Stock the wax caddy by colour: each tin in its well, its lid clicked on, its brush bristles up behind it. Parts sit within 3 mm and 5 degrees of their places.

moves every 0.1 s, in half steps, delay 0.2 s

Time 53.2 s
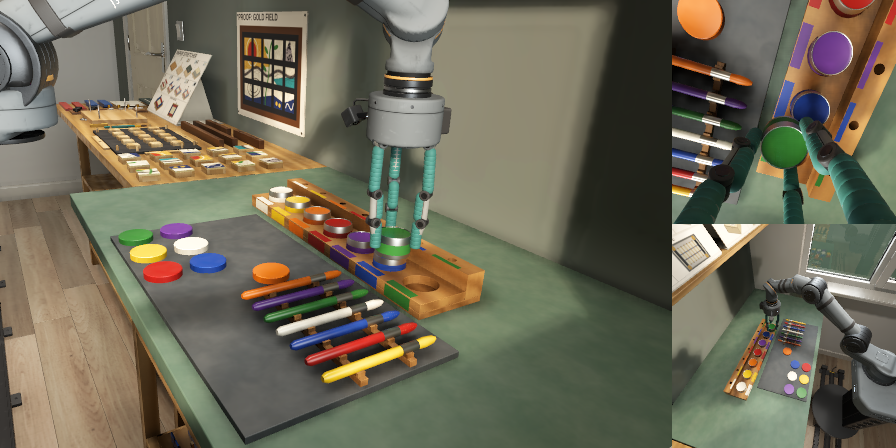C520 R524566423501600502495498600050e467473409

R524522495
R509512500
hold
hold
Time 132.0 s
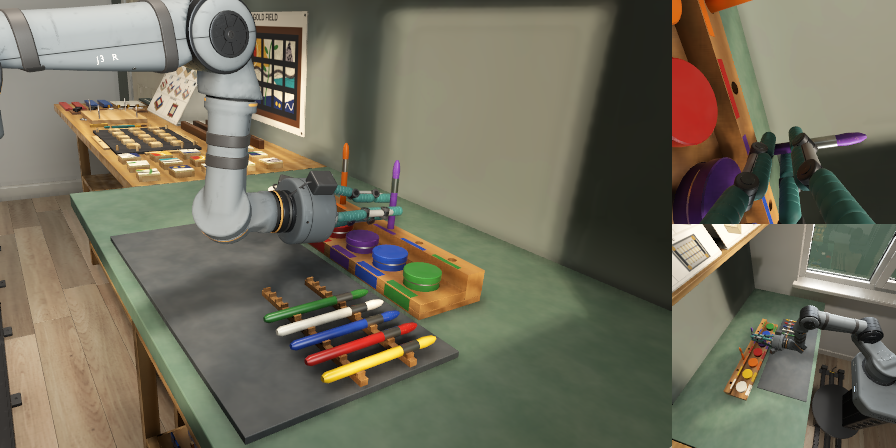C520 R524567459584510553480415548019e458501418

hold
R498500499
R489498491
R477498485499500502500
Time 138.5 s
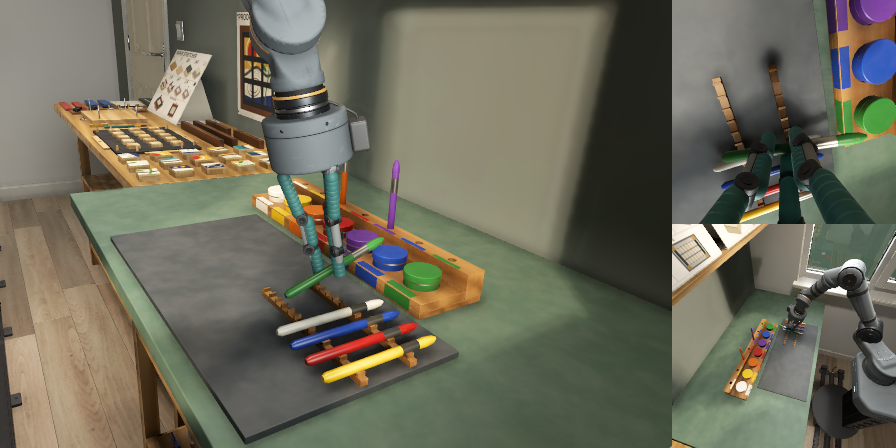C520 R500568404525597507542483589019e446454385

R545478523519502470500
R548476529519502470500e507494508
R552476527519502470500e515500511
R552478527521502471500
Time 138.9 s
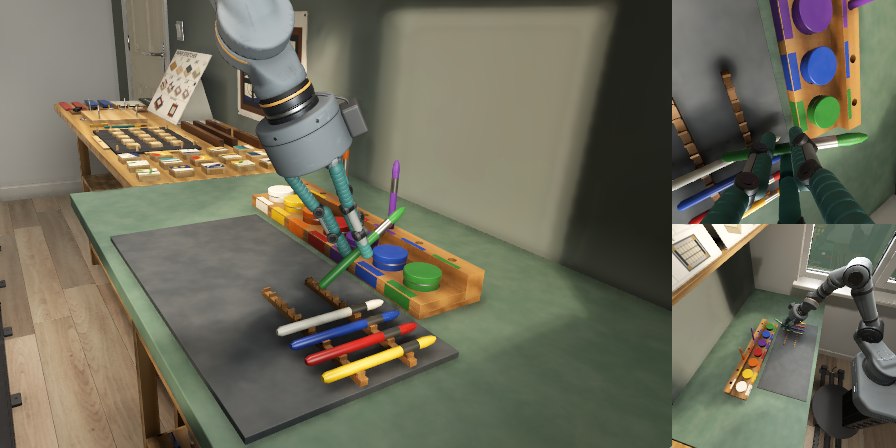C520 R509563408547587519536462585019e443451383

R552480527521500471500
R550480526524500470500
R550482526524500470500
R547484527524498470500
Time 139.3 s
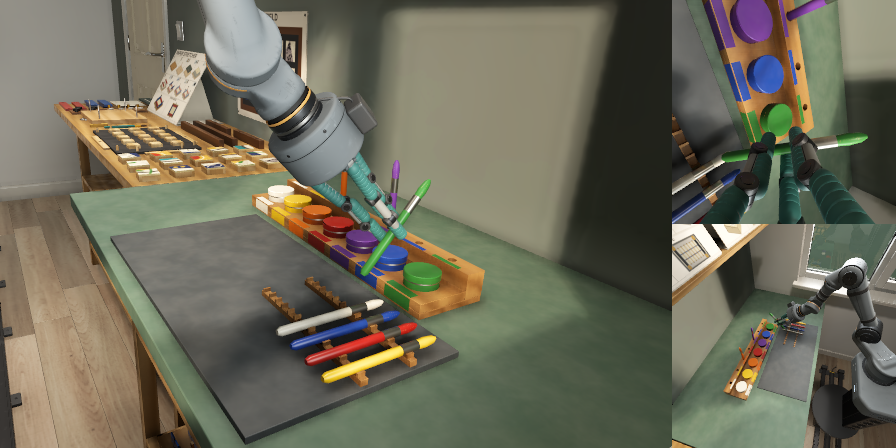C520 R520558414564570530527443577019e447453384

R545486526523498472500
R543488526523498472500
R541490525523496472500
R537492523523494472500
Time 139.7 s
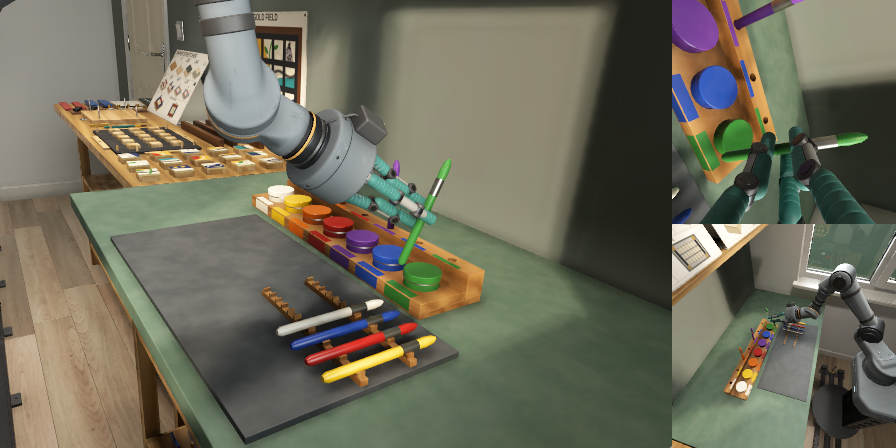C520 R530555419577549541512426566019e454461384

R534492521523494472500
R530494519521494471500
R529496518517494473500
R524500518511496481500
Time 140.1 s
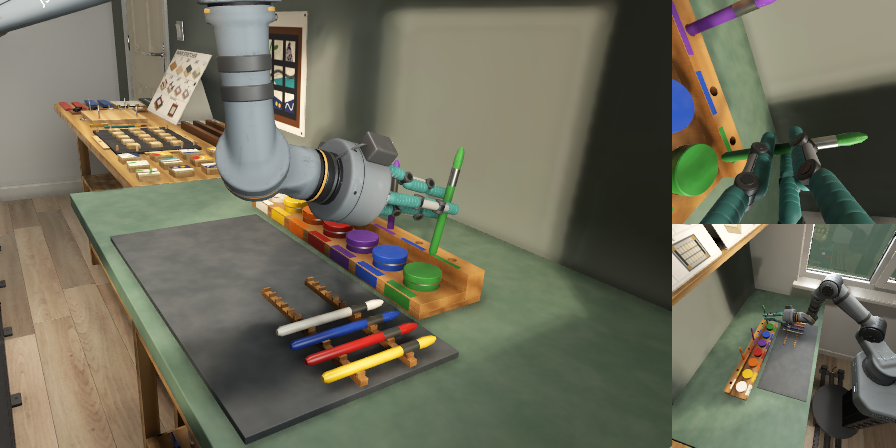C520 R538553424583528549495417555019e463476384

R522502515504498489500
R511500509
R503498502501500498500
R500500500
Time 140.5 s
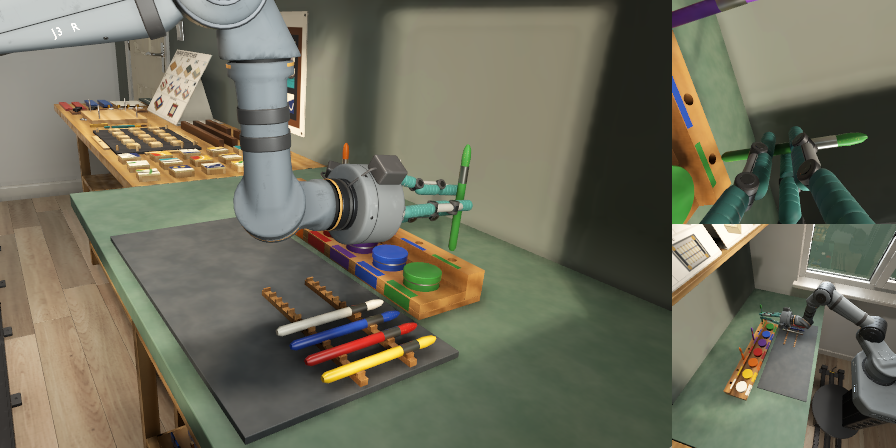C520 R544553428584510554480414547019e468488385

hold
R500502500
R500514500498500499500
R500526500
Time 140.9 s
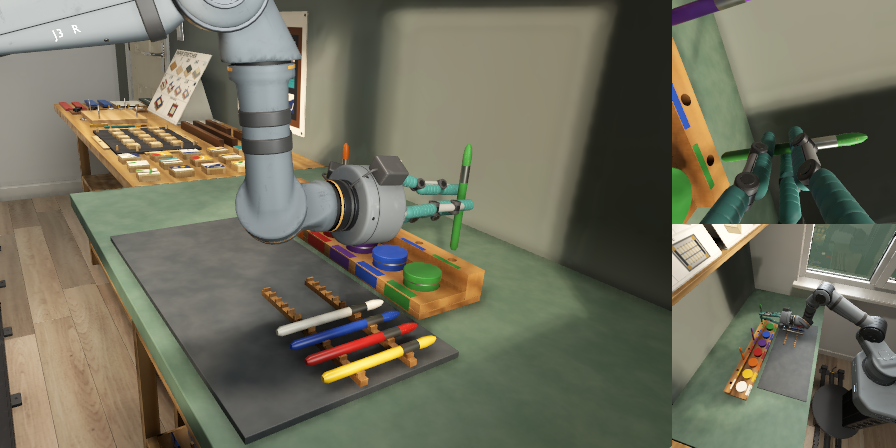C520 R544553428584510554480414547019e468489385

R502526501
R500526500
R498528499
R498534499
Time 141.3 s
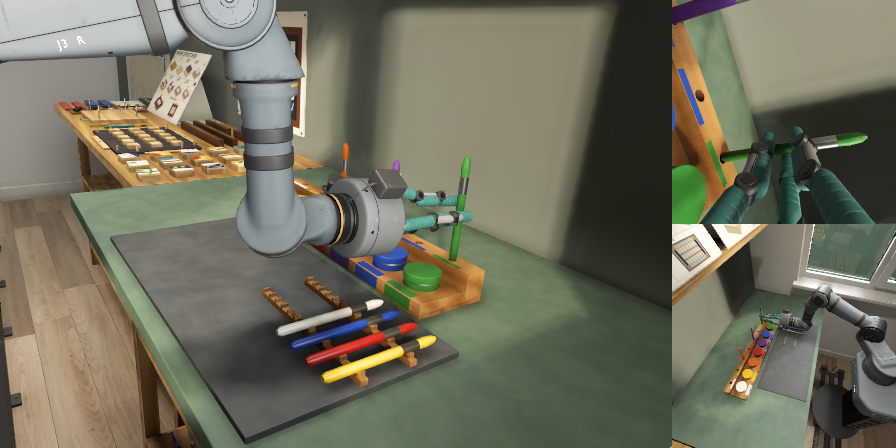C520 R544558428584510553480414547019e469493385

R500534500
R502530501
R500522500
R498514499499500502500
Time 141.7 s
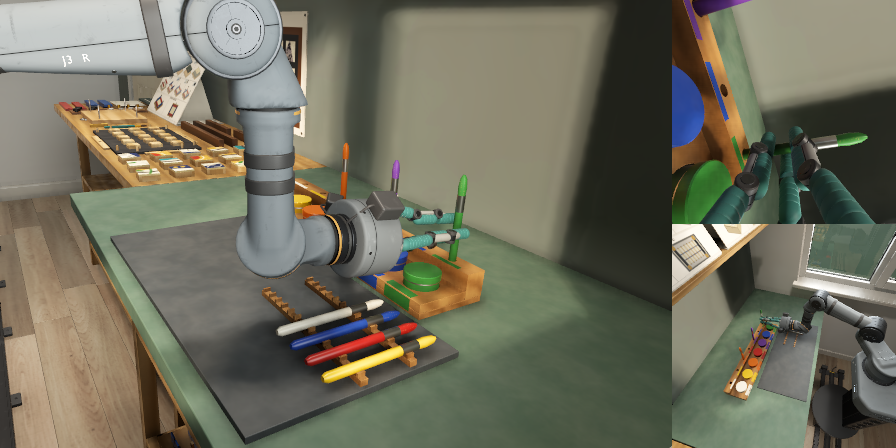C520 R544565428584510554479414547019e471499386

hold
hold
R500502500500500500511
hold
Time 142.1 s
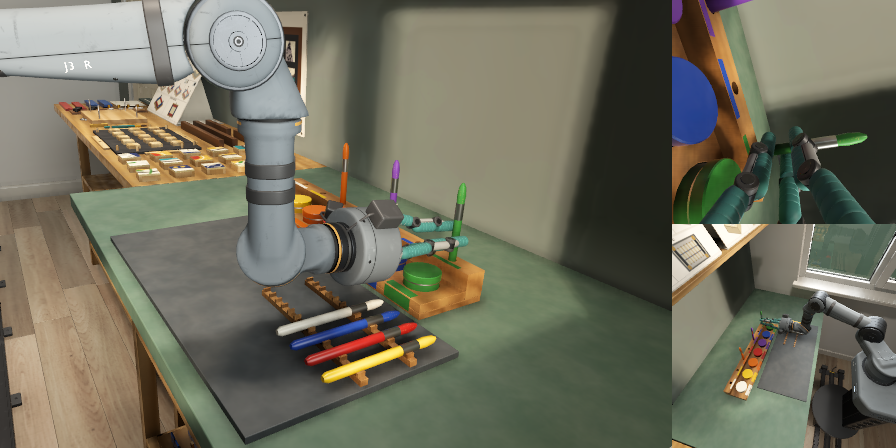C520 R544567428584510554480414548019e471502386

hold
hold
R498498499
R489498491
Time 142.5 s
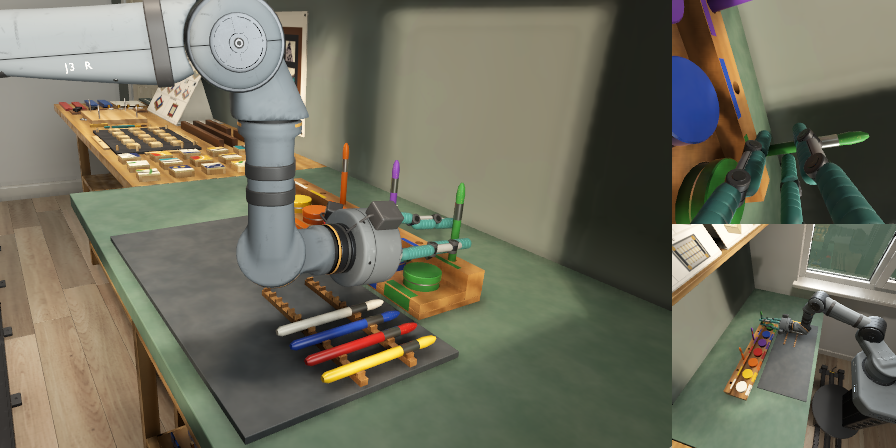C520 R544567428584510554480414548030e471502386

R479498484
R472498480496502507500
R470498481492504514500
R477498485485504522500
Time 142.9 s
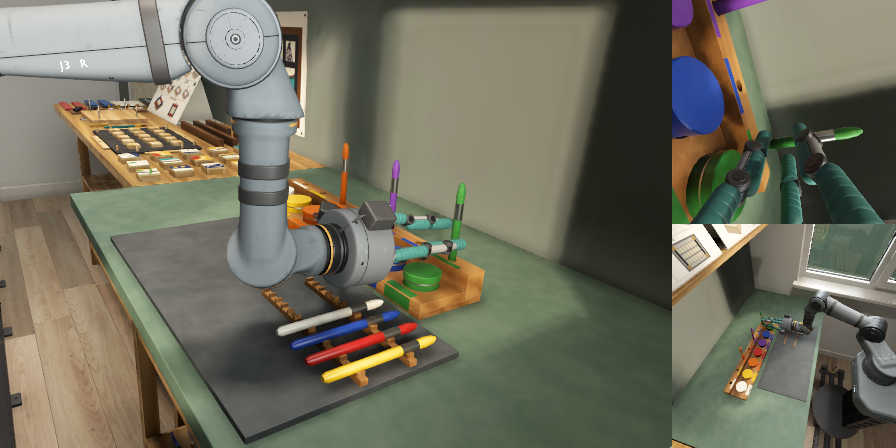C520 R541567425584511553481414548030e471501385

R482502487483506527500
R481504485479506529500
R478504483477506528500
R473500478475506527500
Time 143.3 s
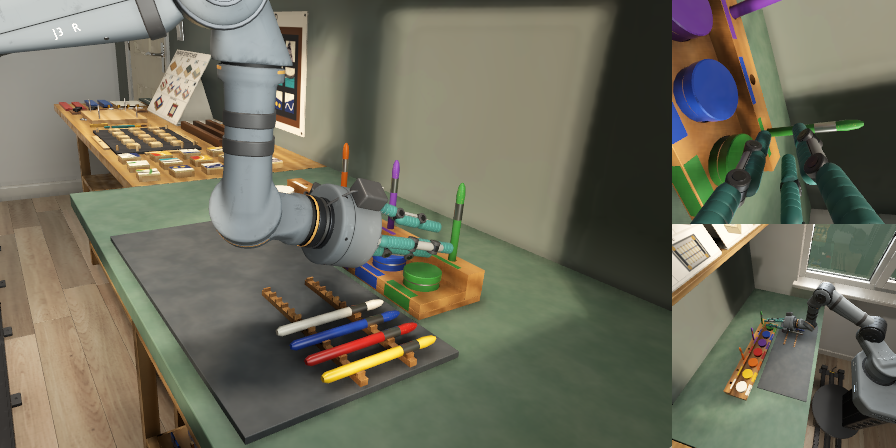C520 R535567422582531548497418557030e468488385

R470500476475504527500
R466502471477504528500
R462502469477502528500
R462500469474502529500
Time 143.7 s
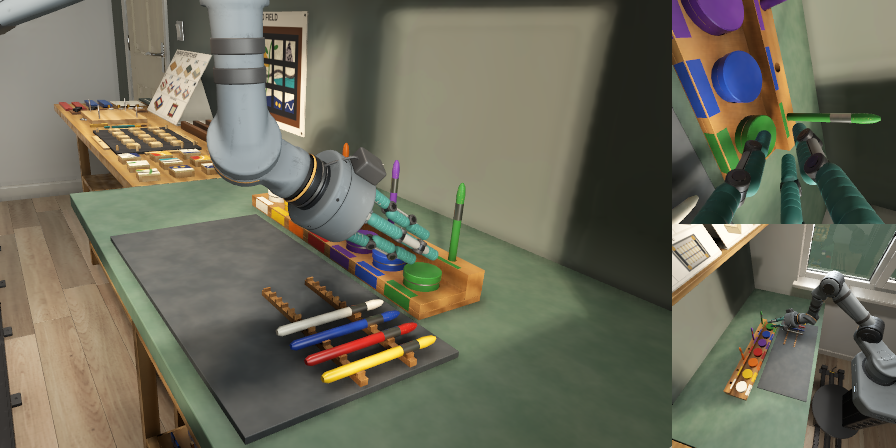C520 R529567417575555537516431570030e462472386

R464502470474500529500
R466504474475498527500
R469504473477498528500
R471504474479498529500
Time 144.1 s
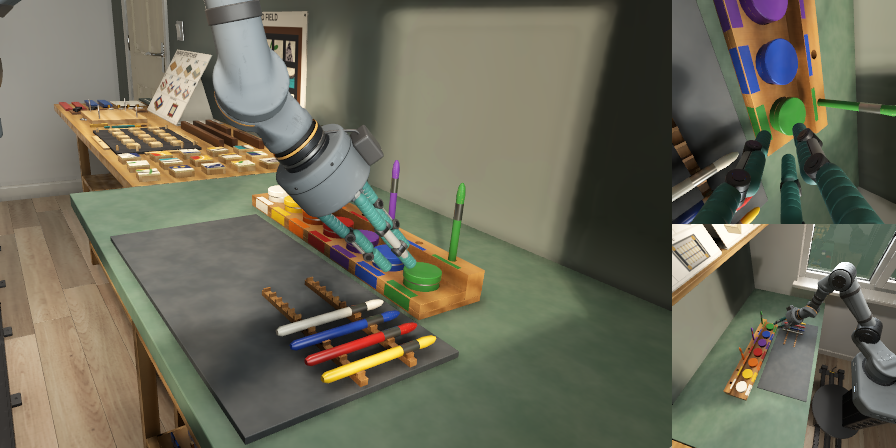C520 R521568410561575525529449581030e454459386

R472506477479498529500
R471508474478498531500
R471508474480498532500
R473508475484500532500
